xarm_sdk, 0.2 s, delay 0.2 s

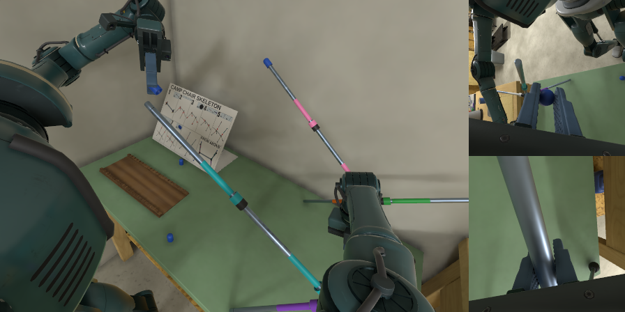R 635 -147 175, 15 -30 -94, 38 -86 34, 18. L 289 264 490, -21 -78 -59, 2 60 -80, 19. Base. Camera 206 -227 677, 42 67 -61, 87 -48 8
right.set_servo_cartesian([635.2, -147.3, 175.3, 160.2, -0.9, 24.3])
right.set_gripper_position(141)
left.set_servo_cartesian([288.8, 263.5, 489.6, -126.5, -6.4, 169.3])
left.set_gripper_position(143)
base.move(0.0, 0.0, 0.0)

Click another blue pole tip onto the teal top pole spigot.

right.set_servo_cartesian([633.6, -147.9, 164.4, 160.3, -0.5, 24.3])
right.set_gripper_position(1)
left.set_servo_cartesian([250.0, 212.8, 508.9, -126.1, -7.2, 168.7])
left.set_gripper_position(3)
